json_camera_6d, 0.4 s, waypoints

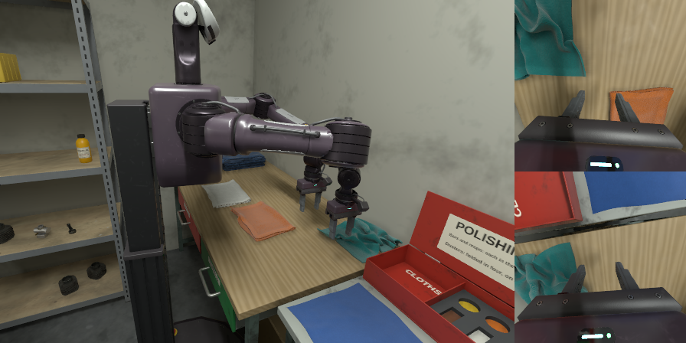R 282 210 905, -3 94 34, -93 10 -34, 56. L 211 145 1081, -3 94 34, -93 10 -35, 57. Base. Camera 1441, 3 -94 -34
{"right": {"position": [0.282, 0.210, 0.905], "rotation": [0.355, 0.322, -0.877, -0.934, 0.096, -0.343], "gripper": 0.056}, "left": {"position": [0.211, 0.145, 1.081], "rotation": [0.359, 0.325, -0.875, -0.933, 0.097, -0.347], "gripper": 0.057}, "base": [0.000, 0.000, 0.000]}

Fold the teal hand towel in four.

{"right": {"position": [0.286, 0.213, 0.902], "rotation": [0.344, 0.331, -0.879, -0.939, 0.087, -0.334], "gripper": 0.055}, "left": {"position": [0.215, 0.148, 1.078], "rotation": [0.344, 0.329, -0.879, -0.938, 0.087, -0.335], "gripper": 0.057}, "base": [0.001, -0.001, -0.001]}
